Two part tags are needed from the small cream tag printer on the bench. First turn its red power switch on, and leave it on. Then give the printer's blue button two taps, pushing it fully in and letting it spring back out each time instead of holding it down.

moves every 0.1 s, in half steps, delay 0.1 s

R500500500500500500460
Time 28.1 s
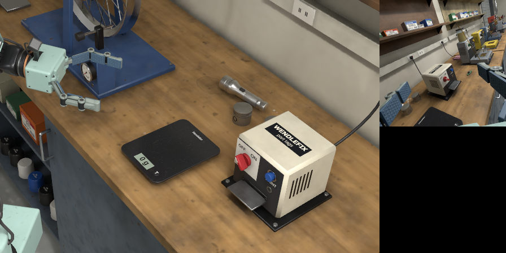C540 R466713534597506476476507403138e405645490

R513512491494496498460
R537532476484490495460
R558548464476486494460
R567558458474482494460
R569560458474480496460
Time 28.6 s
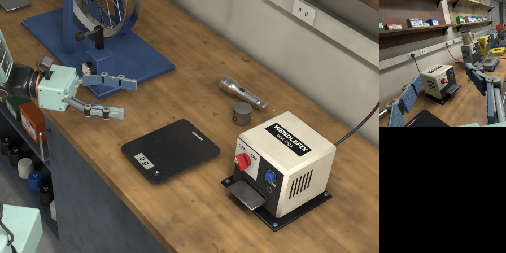C540 R475721528599500484484494401090e407646492

R573562455474480496460
R575562457474478496468
R578562461474478496500
R576558463474476496500
R574556467474474496500
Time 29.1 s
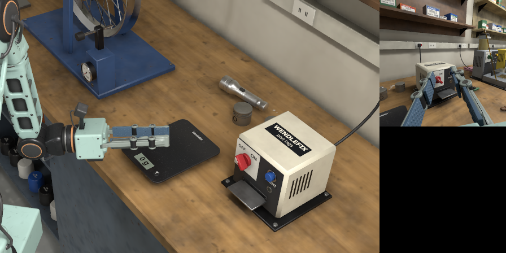C540 R498739516599493508505468406037e418657506

R572552469474474496500
R569546478476474496500
R567542482476472498500e560566534
R561536488476472498500e556564525
R556530494478472495500
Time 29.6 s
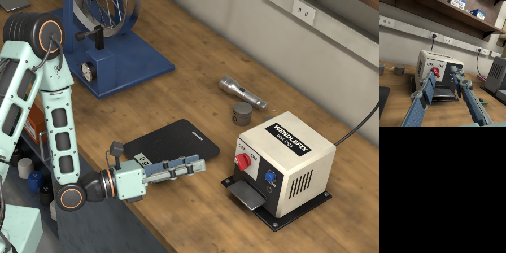C540 R516752510594494535526446420037e435675516

R552526501480474495500e545558517
R542518505482476495500e521558523
R533514508482478495500e488574539
R529510510484480497500e453608557
R525504516486480497500e434638562
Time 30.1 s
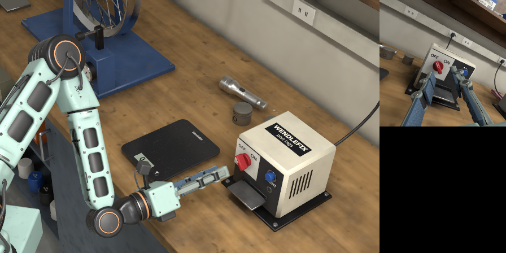C540 R527757511583499556540432438037e437696525

R517500515492486497500e448616541
Re475554516
R500498502
hold
hold
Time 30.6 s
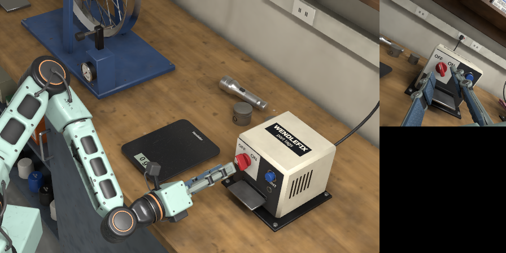C540 R530757513579500561543429444037e430711531

R515502511500500500500
R536508530500498500500e498522502
R544508537e492532504
R534504530500498500463e494520504
R521500517e498510502
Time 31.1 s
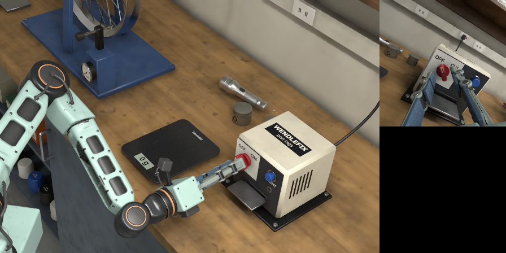C540 R537758519578500562544429444036e429715531

R510500507e496504502
R502500504502500502500e498504500
R500500500506500506500e496498502
R500500500527500522500e500496500
R500500500555500545500e498500500
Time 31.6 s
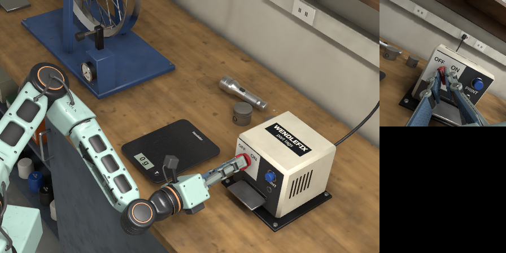C540 R539758520578500562549438438011e429716532

R500502500574500557500e496500502
R500502500580500565500e500496500
R500502502584500569500e498494500
R498502502584500569500e496496500
R498502502578498565500e498498500
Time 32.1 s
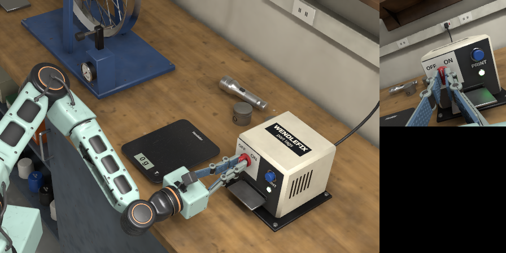C540 R539758520579499561559528424011e429716532

R498502504572498560500e496502500
R498502504553498545500e498498500
R496500504530498526519e498496500
R496500504511498511500
R494500502
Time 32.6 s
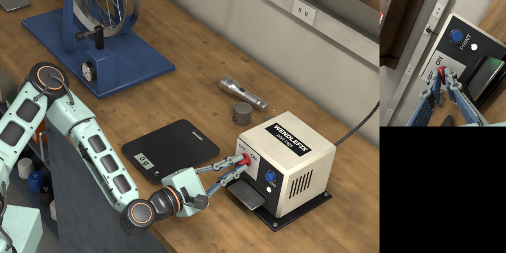C540 R539758520579500561542573446017e429716532

R498500498500498502500
hold
hold
hold
hold
R483500489
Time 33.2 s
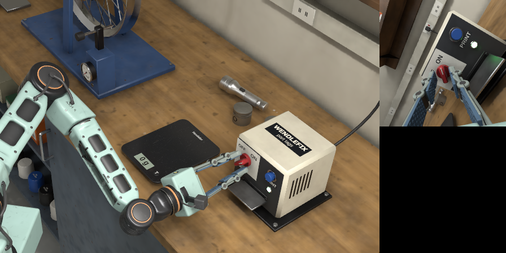C540 R538758520579500562542573446030e429716532

R471500478498502498500
R479500477490512497500
R493502482482524497500e437480510
R501498486478528497500e430476506
R503498484474526498470e434474504
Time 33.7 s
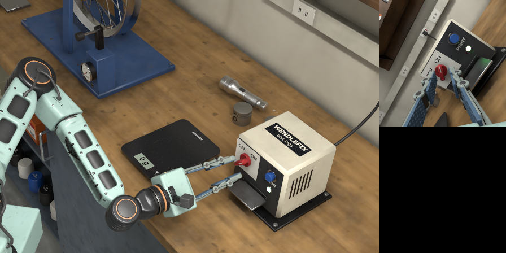C540 R534758515586505550535565433030e418713533

R507498482472524502500e442470500
R509496479472524504500e454456495
R511496477472522506500e487406483
R515494477471520510500e518362463
R517494479471518514500e536346442
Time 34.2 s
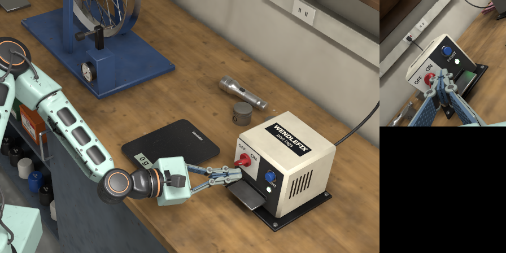C540 R537757509594519528517545412000e412693529

R517492481471516516500e532368436
R519490483471512518500e528390434
R519492485471508522500e522410438
R521492483473506524500e520424439
R521492485476504526500e520436443
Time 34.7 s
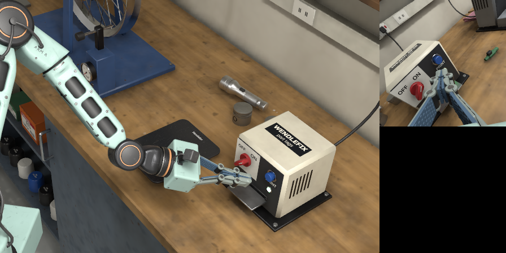C540 R542755504591540510501522402000e419664512

R521492489476502528500e523446444
R519492491478500527500e523456450
R520492495480498529500e527466454
R518492497482496529500
R510496497489496517500
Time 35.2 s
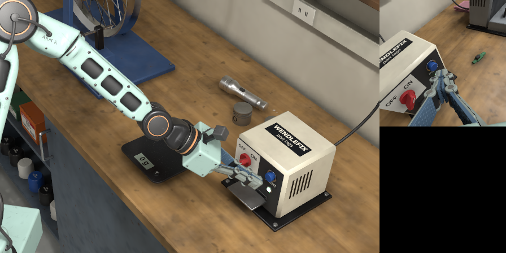C540 R548753502577564500498501400000e426653500

hold
hold
R517504513
R534506524
R529506520500500502500
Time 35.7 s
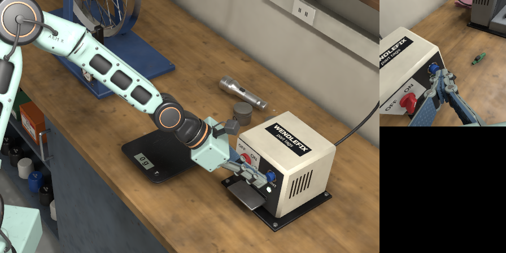C540 R552754505576565499499500400000e429655501

hold
R494500494
R475500482
R475500482
hold
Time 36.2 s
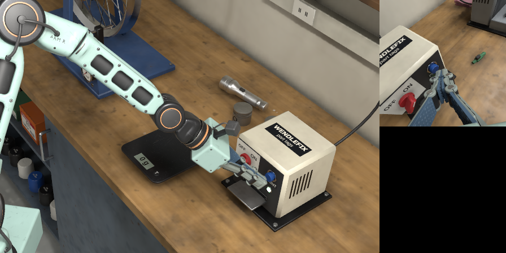C540 R548754502575566499499500400000e427653499

hold
hold
hold
hold
hold
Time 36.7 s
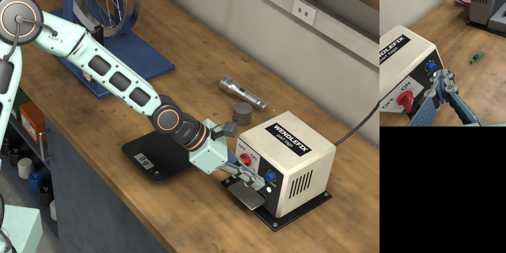C540 R548754502575566499499500400000e427653499

hold
hold
hold
hold
hold
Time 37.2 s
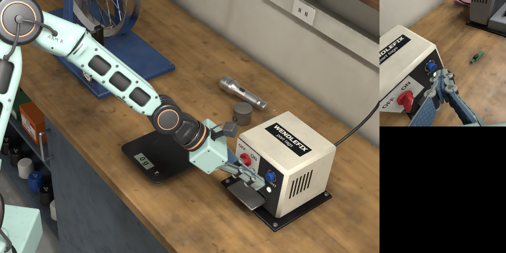C540 R548754502575566499499500400000e427653499

hold
R517500513
R532500524
R527500520
hold
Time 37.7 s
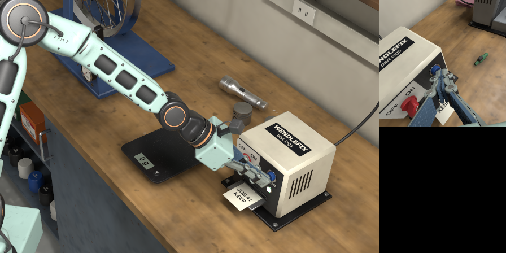C540 R552754504575566498499499400000e429655501

R494498496
R475498484
R475498484
R491500491
R500502498
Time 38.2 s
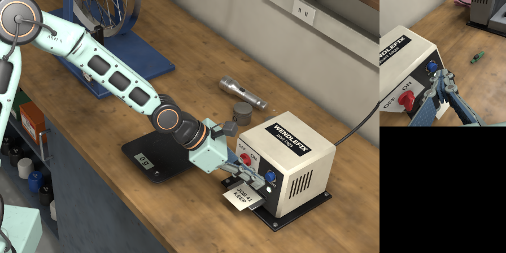C540 R548754502575566499499500400000e427653499

hold
R496498498
R483496487
R471494478
R477494483
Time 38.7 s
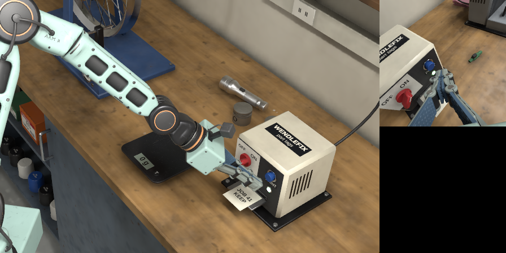C540 R545753499575566499499500400000e425651497

Re499490488
R502502500500500500500
hold
Re503496492
hold
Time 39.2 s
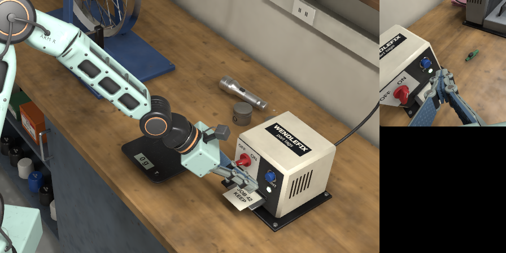C540 R544753499575566499499500400000e425649494

R500498500e507492486
Re509490483
hold
Re511492481
hold
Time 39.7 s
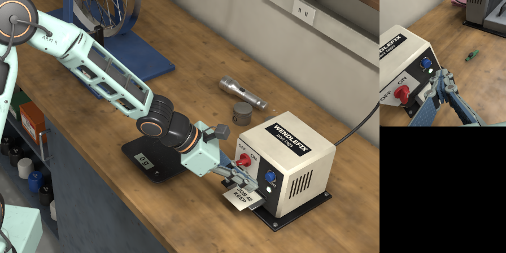C540 R544753499575566499499500400000e427647490

Re518488471
R500500502e524484460
Re524486460
Re522488463
Re522488463
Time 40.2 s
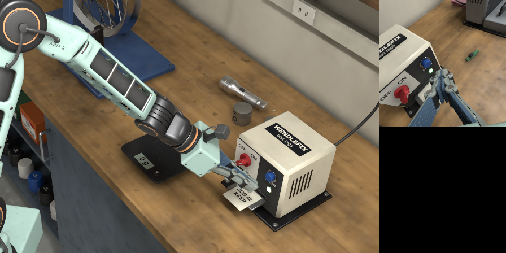C540 R544753499575566499499499400000e433644481

Re522490463
Re522492465
R496496496502500500540e516490463
R473482478502500500540e487478453
R445466457500500500540
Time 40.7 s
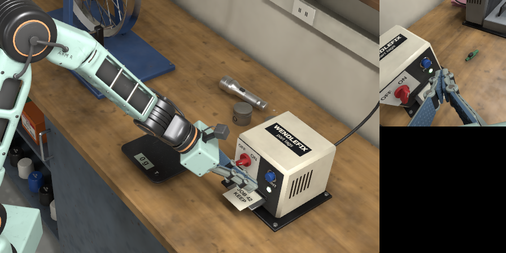C540 R542751497575566499499500400010e436640471

R433452450500498500540
R439450452500500500540
R454458463500500500540
R466468476500500502540
R483484487498502502540
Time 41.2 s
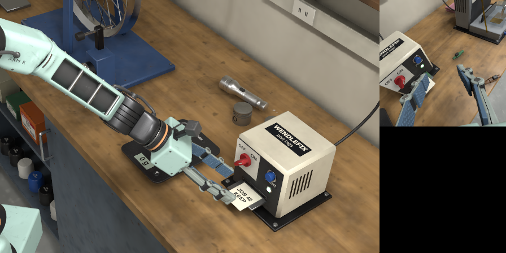C540 R527739486576565500500501400080e420633453

R496496494498502500540
R500502500500500500540
R500502500500500500529
hold
hold
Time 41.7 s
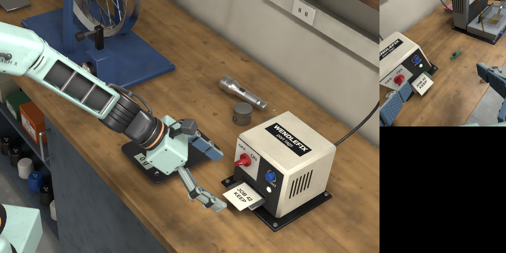C540 R527739485576565499499500400138e419633452

hold
hold
hold
hold
hold
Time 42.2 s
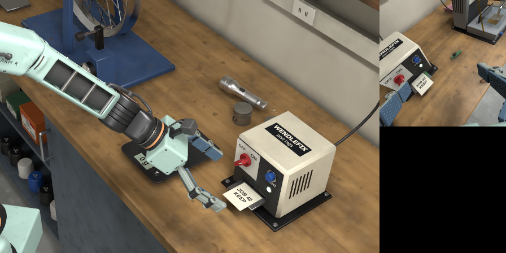C540 R527739485576565499499500400138e419633452

hold
hold
hold
hold
hold
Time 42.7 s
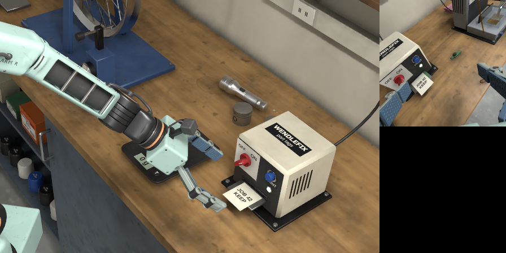C540 R527739485576565499499500400138e419633452

done
